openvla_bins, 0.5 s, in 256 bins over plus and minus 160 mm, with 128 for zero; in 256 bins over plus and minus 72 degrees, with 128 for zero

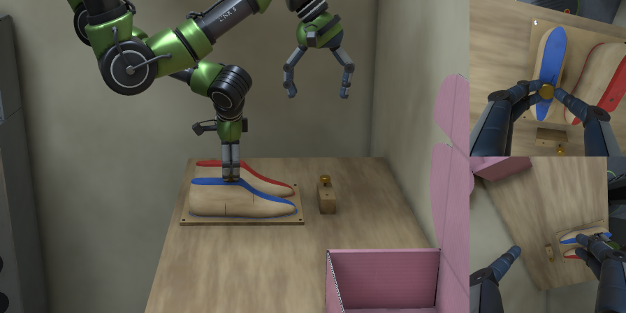R 166 -133 1313, 2 94 34, -97 -6 22, 85, tips 0 -52 146, 12 51 147, -12 51 146. L -11 39 1546, 1 94 35, -7 -34 94, 16, tips 0 18 144, 12 -16 145, -12 -15 145. Base. Camera 669, -2 -94 -34

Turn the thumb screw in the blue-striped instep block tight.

128 128 128 128 128 128 96 128 141 128 128 115 128 128 115 128 128 128 128 128 127 128 49 128 147 134 128 112 133 128 113 133 128 128 128
